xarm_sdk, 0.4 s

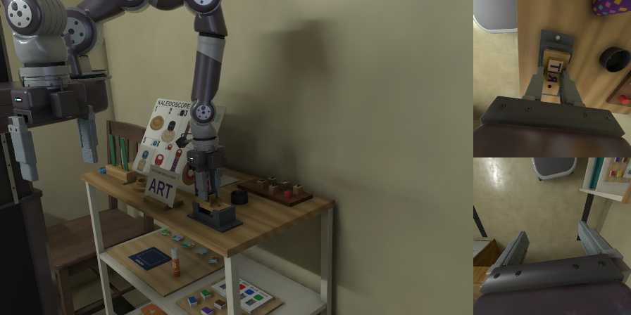R 344 -65 290, 0 0 -100, 0 100 0, 94. L 267 379 77, 1 1 -100, 23 97 1, 32. Base. Camera 938 -407 459, -57 78 -27, 81 58 -5
right.set_servo_cartesian([344.0, -65.0, 289.6, -179.9, -0.1, 180.0])
right.set_gripper_position(850)
left.set_servo_cartesian([267.1, 379.4, 77.3, 179.6, 0.2, 166.8])
left.set_gripper_position(287)
base.move(0.0, 0.0, 0.0)

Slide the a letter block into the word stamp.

right.set_servo_cartesian([343.9, -64.9, 289.7, -180.0, -0.1, 180.0])
left.set_servo_cartesian([268.9, 384.2, 97.2, 179.7, 0.2, 168.6])
